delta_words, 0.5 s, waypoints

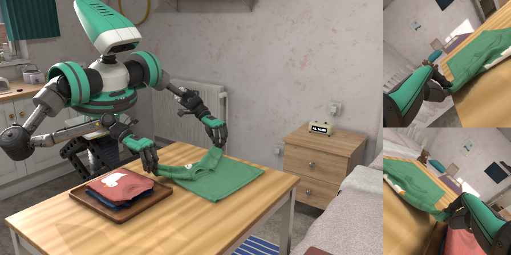R -144 536 1102, 30 94 -17, 81 -35 -47, 0, tips 14 43 124, 22 51 126, 6 47 123, -12 47 122, -28 49 109. L 100 564 1359, 22 94 -26, -61 34 71, 0, tips 12 -41 124, 22 -51 126, 6 -54 127, -12 -47 122, -28 -49 109. Base. Camera 604, -1 33 94, 100 2 0

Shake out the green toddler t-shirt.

R right 0t508540475i497474486m499491495 L right 0 open 51t504528500i499472499m498475499r500472500l499472500 B500500500
